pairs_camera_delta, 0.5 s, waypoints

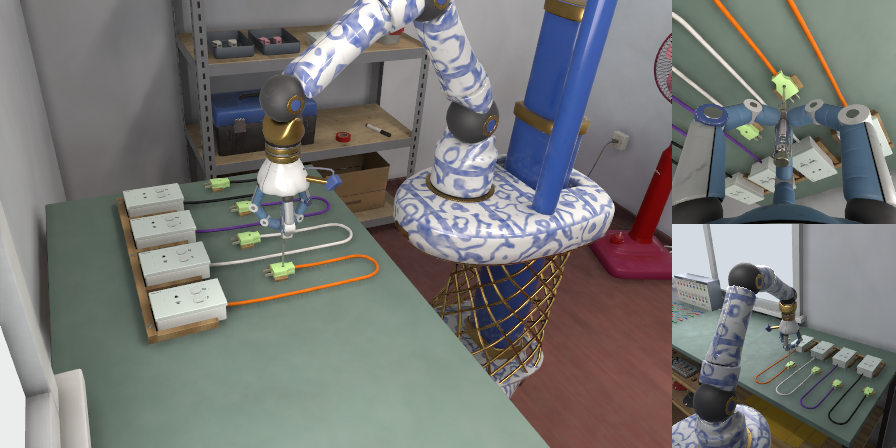R -96 11 1061, -5 84 54, -70 36 -62, 9, tips 0 -13 132, 10 6 132, -10 6 131. Base. Camera 686, 5 -84 -54

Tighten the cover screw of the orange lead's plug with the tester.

position x=-2 y=+1 z=+2 rotation rx=-2.0 ry=+33.0 rz=+21.0 grip=-9 thumb thumb_x=+0 thumb_y=+15 thumb_z=-10 index index_x=-19 index_y=-14 index_z=-20 middle middle_x=+19 middle_y=-12 middle_z=-18 | base forward=+0 left=+1 turn_left=+0.0
